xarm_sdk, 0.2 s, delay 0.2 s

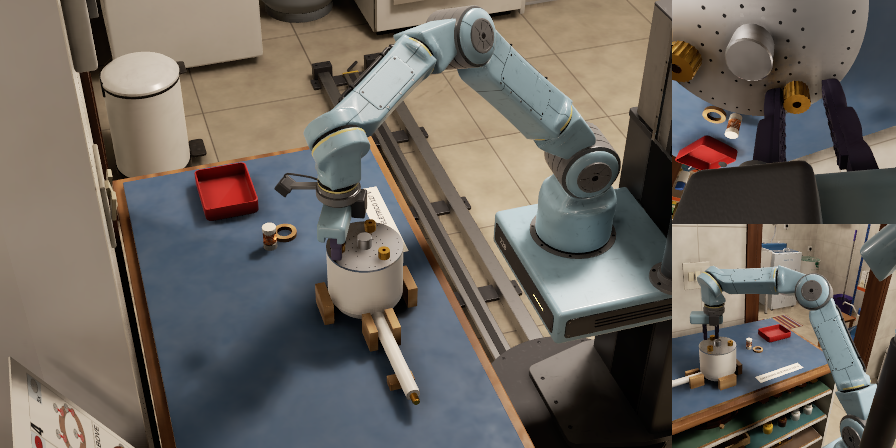R 584 209 1035, 0 0 -100, 42 91 0, 26. Camera 911 1550 2172, -18 -76 -62, -97 26 -3
arm.set_servo_cartesian([584.3, 209.3, 1035.3, -179.9, 0.3, 155.5])
arm.set_gripper_position(311)

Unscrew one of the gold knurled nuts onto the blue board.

arm.set_servo_cartesian([576.1, 213.1, 1035.4, -180.0, 0.0, 109.4])
